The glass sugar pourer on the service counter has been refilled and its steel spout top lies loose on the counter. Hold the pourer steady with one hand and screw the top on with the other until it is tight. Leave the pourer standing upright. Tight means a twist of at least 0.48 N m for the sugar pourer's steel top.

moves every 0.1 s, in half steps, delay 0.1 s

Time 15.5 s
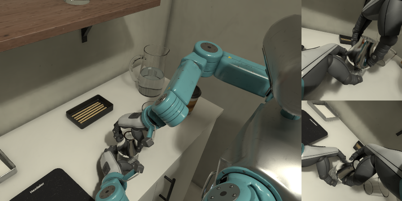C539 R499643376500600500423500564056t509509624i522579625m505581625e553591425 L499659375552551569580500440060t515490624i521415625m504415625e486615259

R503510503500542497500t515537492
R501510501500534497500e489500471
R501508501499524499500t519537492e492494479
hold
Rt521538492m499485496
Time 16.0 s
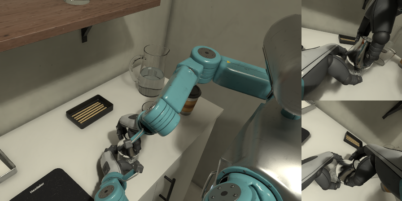C539 R499643376499600500448499586055t506510623i523578625m505581625e550591417 L499659375553551568579500439060t514490624i521415625m504414625e486615259

hold
Rt516534495i497479496m499486497 Lt504467494i499523497m500513498
R500508500499502499500t509516499i498491499m500494499 Lt502485499i499510500m500506500
R500504500499494499500t499500500i500501500m501501500 Lt500501500i500499500m500499500
R500500500500490497500t499499500m501502500 Lt500501500
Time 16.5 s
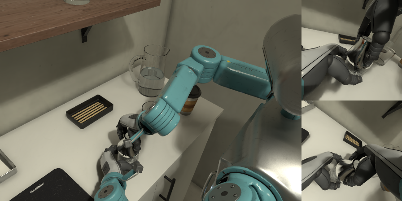C539 R499643376499600500447499585055t507509624i523579625m504581625e550591417 L499659375553551568579499439061t514490624i521415626m505414626e486615259

R500494500499492499500t499499500i500501500m501502500 Lt500501500i500499500m500498500
R500482500499496499500t500499500i500502500m500503500e504478504 Lt500501500i500498500m500498500
R501468501499498501500t500497499i500504500m500504500e507458504 Lt500503500i500496500m500496500
R514460511496500504500t504493500i499509500m499509500e518452525 L494492492t500510500i500491500m500491500
R532458527489500509500t506490500i498513500m499513500e531452551 L482484478t500514500i500487500m500487500
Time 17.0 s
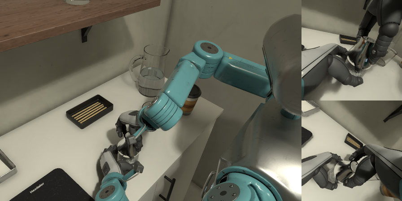C539 R499640376500600500442500581062t506507623i524582625m505584625e551587419 L499659375551551569580500440068t515494624i522411626m505411626e486615258

R548456548479500516500t507490501i498513500m499513500e552464588 L469472466500498500500t500513500i500487499m500486500
R557456562470500524500m500507500e576486618 L462464456500496500500i499493499m500492500
R559456572465500528500t503498501m500502500e597504630 L452458449500490500500t501502500i499499500m500498499
R555454573464500529500t502500500e611516621 L443454447500482500500m500502499
R544460561470500524500 L448458453500482500500t500499500
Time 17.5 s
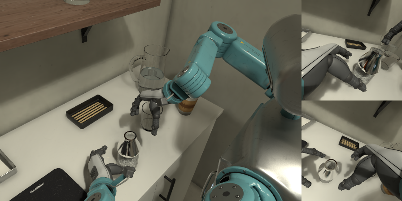C539 R510628389483596479441507580089t514495624i522598625m504599625e567580443 L490651365548551571583500444096t515510624i521396625m504396626e491604249

R532472541478500518500 L461468466500486500500
R515486522489500509500 L477484481501492499500
R503494508 L490494493i500499500
L497500500500498500500
R500500500
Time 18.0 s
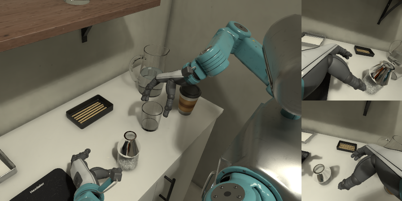C539 R517621398470588463440513579088t515495624i521598625m504599625e584584458 L481644358541551576588500453096t515508624i521398626m504398625e497597243

hold
L500500500
hold
hold
hold
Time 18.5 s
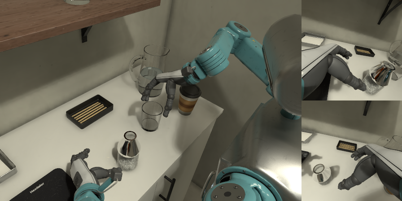C539 R517621398470588463440513579088t515495624i521598625m504599625e584584458 L481644358540551576588500453096t515508624i521398625m504398625e497597243

hold
hold
hold
hold
hold
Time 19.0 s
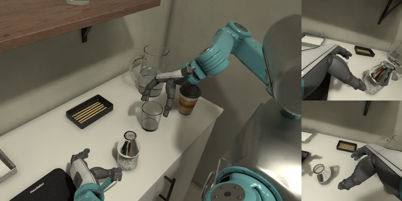C539 R517621398470588463440513579088t515495624i521598625m504599625e584584458 L481644358540551576588500453096t515508624i521398625m504398625e497597243

done
